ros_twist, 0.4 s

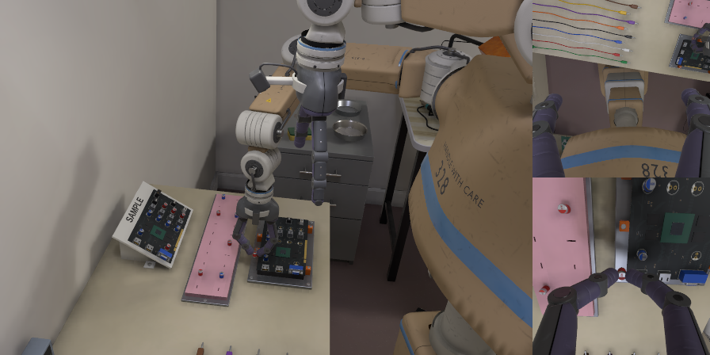R 377 -286 64, 1 0 -100, -98 21 -1, 6, tips 0 -11 146, 0 12 146. L 347 8 470, 0 0 -100, 0 -100 0, 126, tips 0 75 146, 0 -74 147. Base. Camera 493 626 848, -12 -83 -54, -99 11 6

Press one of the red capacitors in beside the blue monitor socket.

right_twist: {linear: {x: -0.205, y: 0.010, z: -0.001}, angular: {x: 0.00, y: 0.00, z: 0.00}}
right_gripper: {position: 0.000}
right_thumb: {thumb_x: 0.000, thumb_y: 0.000, thumb_z: 0.000}
right_index: {index_x: 0.000, index_y: 0.000, index_z: 0.000}
left_twist: {linear: {x: 0.000, y: 0.000, z: 0.000}, angular: {x: 0.00, y: 0.00, z: 0.00}}
left_gripper: {position: 0.126}
left_thumb: {thumb_x: 0.000, thumb_y: 0.000, thumb_z: 0.000}
left_index: {index_x: 0.000, index_y: 0.000, index_z: 0.000}
cmd_vel: {linear: {x: 0.000, y: 0.000}, angular: {z: 0.000}}
